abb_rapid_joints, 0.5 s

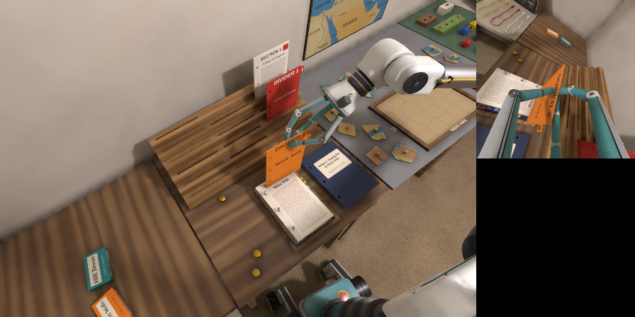R joints 78 58 -68 133 101 -53 68, 481 16 1012, 6 77 -64, 99 0 10, 1, tips 0 -8 199, 5 4 199, -5 4 199. Torso joints 302. Base. Camera 125 276 1607, 52 -15 -84, -41 -91 -9
MoveAbsJ [78.5,57.7,-67.9,133.1,100.7,-52.8,68.1], vmax, fine, tool0;
g_MoveTo 1.3;
Set_thumb [0.0,-8.2,198.7];
Set_index [5.4,4.0,198.6];
Set_middle [-4.8,3.9,199.0];
Set_torso [301.9];
Set_base [0.0,0.0,0.0];

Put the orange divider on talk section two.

MoveAbsJ [74.7,59.3,-67.1,132.1,103.8,-49.0,62.3], vmax, fine, tool0;
g_MoveTo 8.2;
Set_thumb [0.0,-9.8,199.6];
Set_index [9.4,5.0,199.6];
Set_middle [-8.3,4.7,199.2];
